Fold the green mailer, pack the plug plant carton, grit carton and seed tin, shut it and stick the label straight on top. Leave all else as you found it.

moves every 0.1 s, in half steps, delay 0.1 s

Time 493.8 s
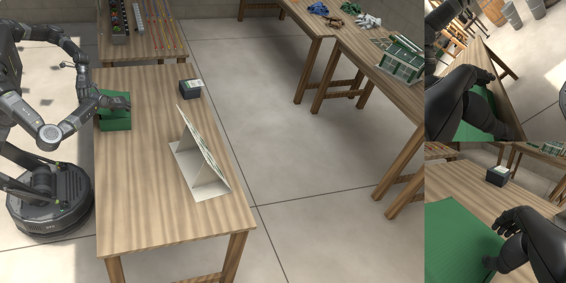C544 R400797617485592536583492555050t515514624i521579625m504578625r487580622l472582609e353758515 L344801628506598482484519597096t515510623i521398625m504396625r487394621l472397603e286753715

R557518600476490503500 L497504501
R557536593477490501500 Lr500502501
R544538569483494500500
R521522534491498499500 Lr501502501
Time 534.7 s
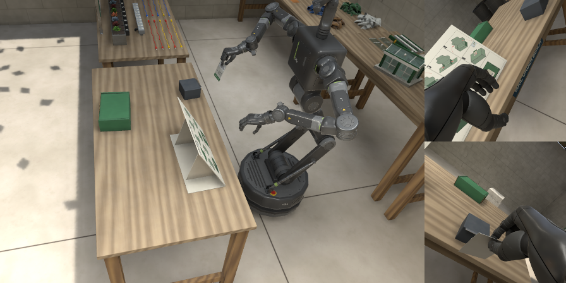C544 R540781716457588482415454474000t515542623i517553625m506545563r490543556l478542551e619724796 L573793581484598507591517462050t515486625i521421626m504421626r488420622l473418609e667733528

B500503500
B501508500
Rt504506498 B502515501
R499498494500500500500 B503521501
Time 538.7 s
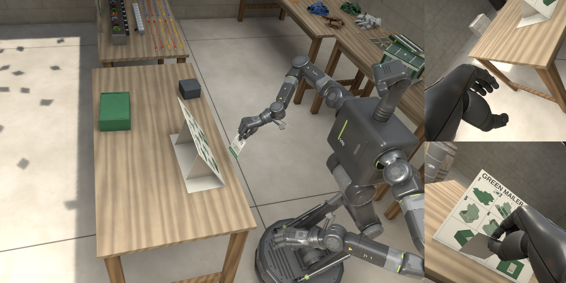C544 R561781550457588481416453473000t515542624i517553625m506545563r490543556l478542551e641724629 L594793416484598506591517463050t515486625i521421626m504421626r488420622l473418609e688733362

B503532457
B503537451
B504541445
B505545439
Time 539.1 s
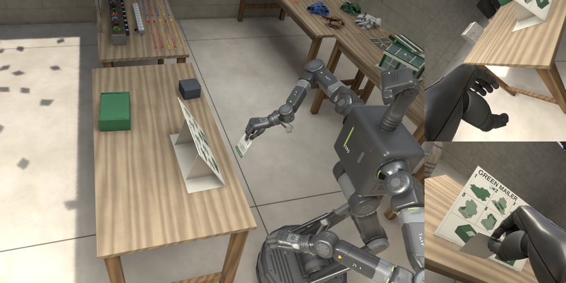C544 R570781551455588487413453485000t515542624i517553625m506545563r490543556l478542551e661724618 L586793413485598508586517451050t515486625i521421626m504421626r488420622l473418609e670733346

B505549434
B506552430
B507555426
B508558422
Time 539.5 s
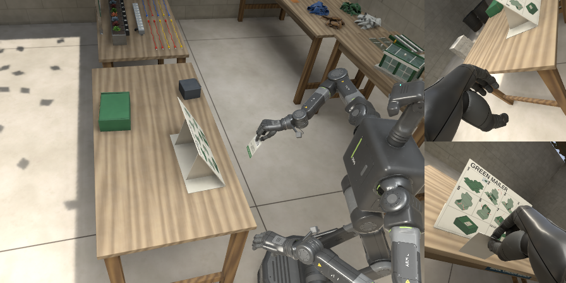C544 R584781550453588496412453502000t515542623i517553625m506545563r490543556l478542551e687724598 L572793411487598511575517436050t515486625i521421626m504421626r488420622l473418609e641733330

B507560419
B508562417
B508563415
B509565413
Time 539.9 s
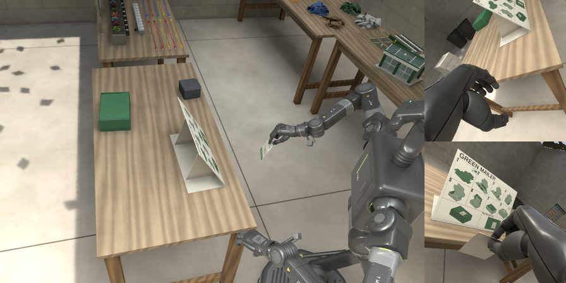C544 R600781545454588507415453523000t515542623i517553625m506545563r490543556l478542551e712724566 L556793413490598514557518420050t515486625i521421626m504421626r488420622l473418609e603733317

B509564413
B509565412
B508565412
B508565412
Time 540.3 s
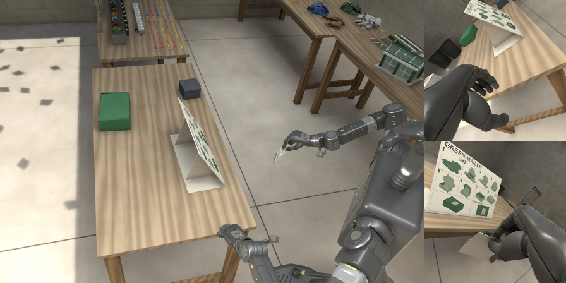C544 R615781535457588519423453544000t515542623i517553625m506545563r490543556l478542551e729724528 L539793420494598516535517408050t515486625i521421626m504421626r488420622l473418609e560733315

B508563415
B508562417
B508561419
B508557423
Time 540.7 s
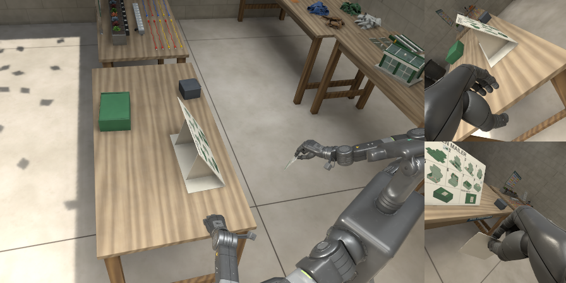C544 R628781523463588529436453561000t515542623i517553625m506545563r490543556l478542551e736724488 L525793429498598517511518402050t515486625i521421626m504421626r488420622l473418609e520733323

B507554427
B506552430
B505549434
B505544441
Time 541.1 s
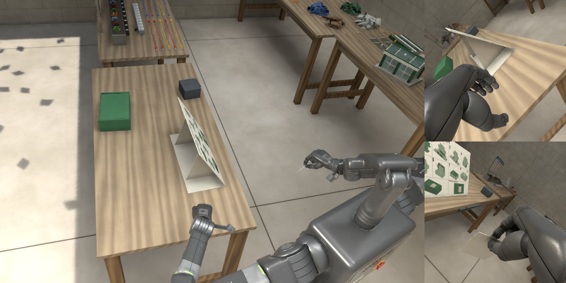C544 R635781510470588536451453574000t515542623i517553625m506545563r490543556l478542551e734724454 L515793441502598517490518402050t515486625i521421626m504421626r488420622l473418609e489733337

B504541445
B503536451
B503532457
B503527464
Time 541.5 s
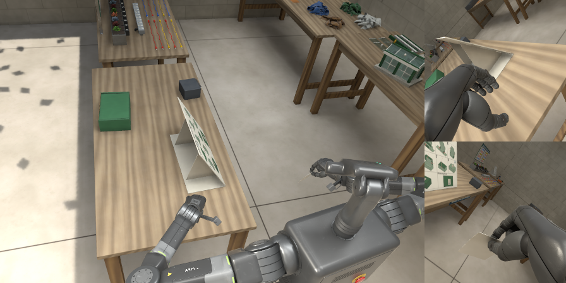C544 R639781500476588540463453580000t515542623i517553625m506545563r490543556l478542551e728724431 L509793450505598517475518405050t515486625i521421626m504421626r488420622l473418609e468733351

B502523470
B501517477
B501512484
B500507490
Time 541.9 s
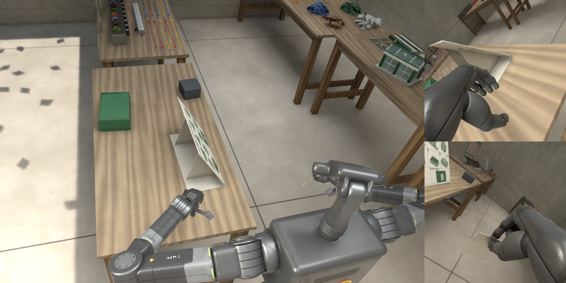C544 R640781494480588542470453583000t515542623i517553625m506545563r490543556l478542551e724724420 L507793455506598516467518407050t515486625i521421626m504421626r488420622l473418609e459733359

B500504496
B500505500
B500510501
B500517500
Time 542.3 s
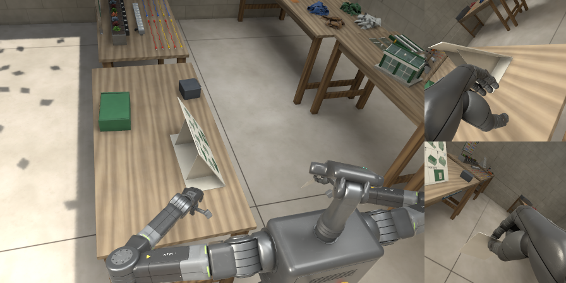C544 R640781494480588542471453583000t515542623i517553625m506545563r490543556l478542551e722724418 L507793456506598516466517408050t515486625i521421626m504421626r488420622l473418609e457733359

B500524500
B500531500
B500536500
B500542500
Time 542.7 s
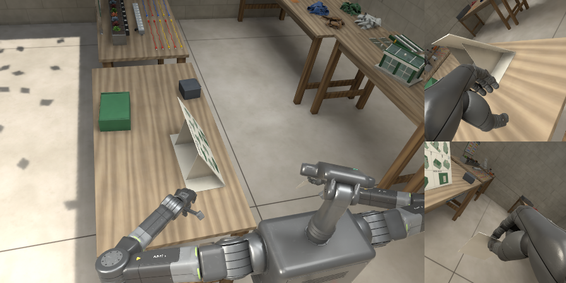C544 R629781491480588542471453583000t515542623i517553625m506545563r490543556l478542551e710724415 L496793453506598516466517408050t515486625i521421626m504421626r488420622l473418609e445733355

B500546500
B500551500
B500554500
B500559500
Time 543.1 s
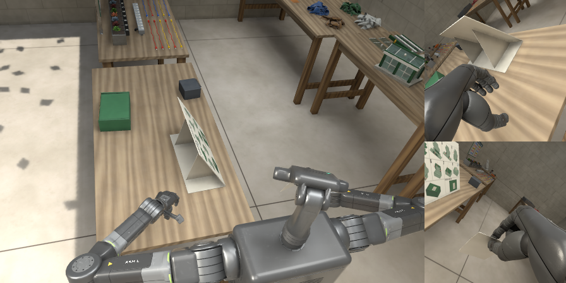C544 R610781486480588542471453583000t515542623i517553625m506545563r490543556l478542551e690724410 L477793448506598516466517408050t515486625i521421626m504421626r488420622l473418609e424733350

B500562500
B500565500
B500567500
B500568500
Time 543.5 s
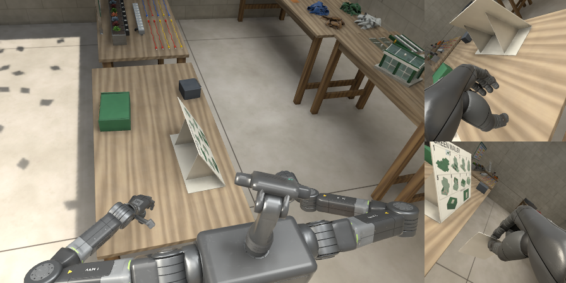C544 R584781479480588542471453583000t515542623i517553625m506545563r490543556l478542551e664724403 L451793441506598516466517408050t515486625i521421626m504421626r488420622l473418609e398733344

B500568500
B500569500
B500568500
B500568500
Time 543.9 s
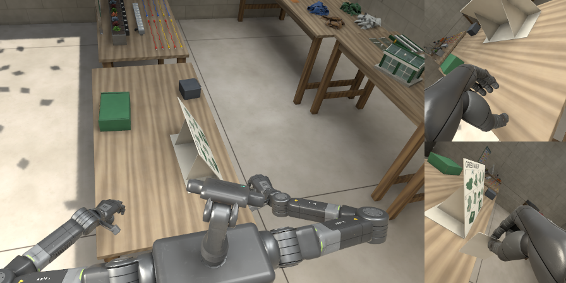C544 R556781472480588542471453583000t515542623i517553625m506545563r490543556l478542551e636724396 L423793434506598516466517408050t515486625i521421626m504421626r488420622l473418609e370733336

B500566500
B500564500
B500561500
B500558500
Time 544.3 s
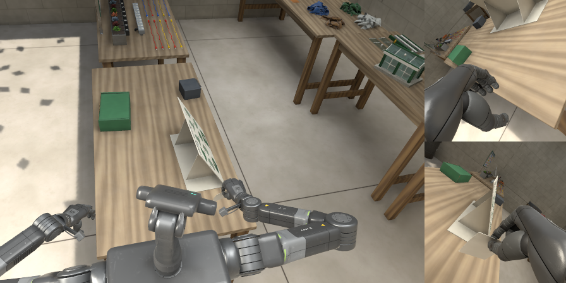C544 R529781465480588542470453583000t515542623i517553625m506545563r490543556l478542551e609724389 L396793427506598516466518408050t515486625i521421626m504421626r488420622l473418609e344733330

B500553500
B500548500
B500543500
B500539500
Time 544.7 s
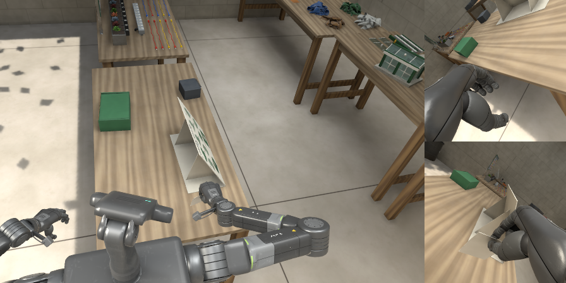C544 R508781460480588542470453583000t515542623i517553625m506545563r490543556l478542551e589724384 L374793422506598516466518408050t515486625i521421626m504421626r488420622l473418609e324733325

B500532500
B500527500
B500520500
B500514500
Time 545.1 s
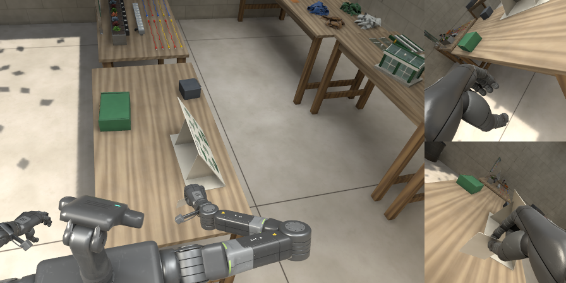C544 R495781456480588542470453583000t515542623i517553625m506545563r490543556l478542551e578724381 L362793418506598516466518408050t515486625i521421626m504421626r488420622l473418609e313733322

B500507500
B500503498
B500504494
B500509487
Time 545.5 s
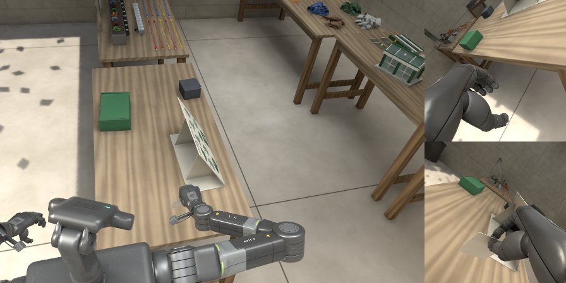C544 R493781456480588542471454584000t515542623i517553625m506545563r490543556l478542551e576723380 L360793418506598516466518408050t515486625i521421626m504421626r488420622l473418609e310733322

B500515480
B501521472
B501526466
B501530459
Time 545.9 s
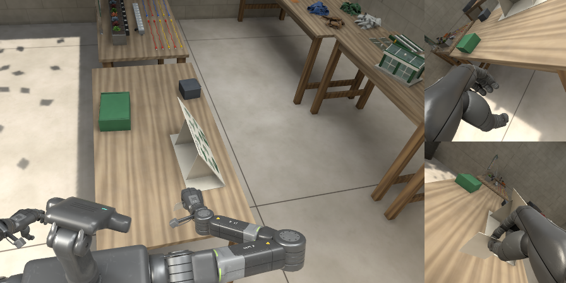C544 R494781451483588543476453585000t515542623i517553625m506545563r490543556l478542551e571724368 L359793422507598516460517410050t515486625i521421626m504421626r488420622l473418609e301733330

B501534453
B502538447
B503542441
B503545437
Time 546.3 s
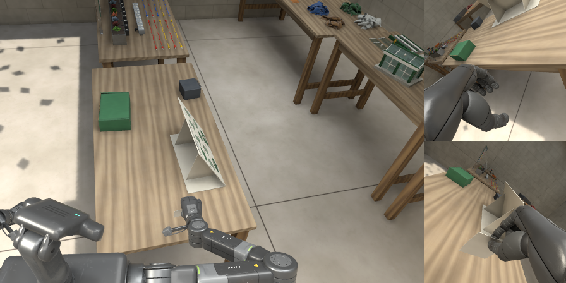C544 R496781440489588546489453588000t515542623i517553625m506545563r490543556l478542551e558724346 L357792431509598515447517417050t515486625i521421626m504421626r488420622l473418609e287733350

B503549433
B503552427
B504555423
B504558420
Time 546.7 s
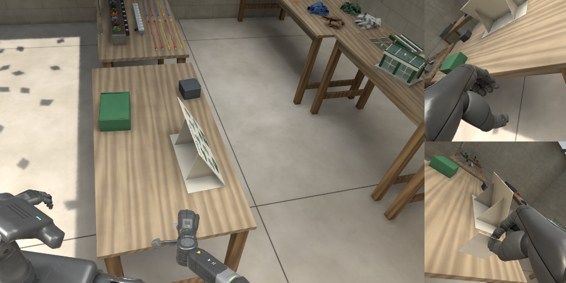C544 R494781424499588547507453588000t515542623i517553625m506545563r490543556l478542551e537724319 L357793444512598513432517429050t515486625i521421626m504421626r488420622l473418609e271733379

B504560417
B505560416
B505562413
B505563413
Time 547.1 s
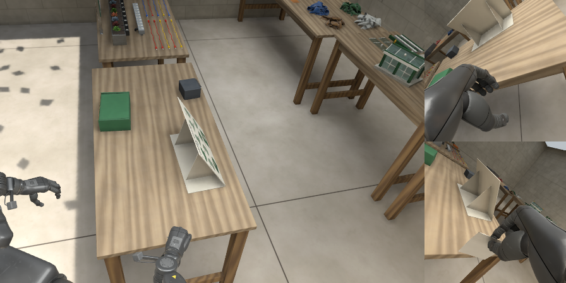C544 R489781407510588546528453584000t515542623i517553625m506545563r490543556l478542551e504724294 L360793458515598509417518448050t515486625i521421626m504421626r488420622l473418609e262733417

B505563413
B506563413
B505562414
B505561414
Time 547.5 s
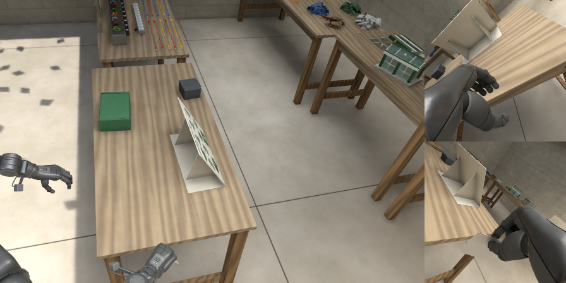C544 R478781390521588542548453574000t515542623i517553625m506545563r490543556l478542551e465724278 L367793473517598505406518471050t515486625i521421626m504421626r488420622l473418609e262733458

B505560416
B504558419
B504557422
B504554425
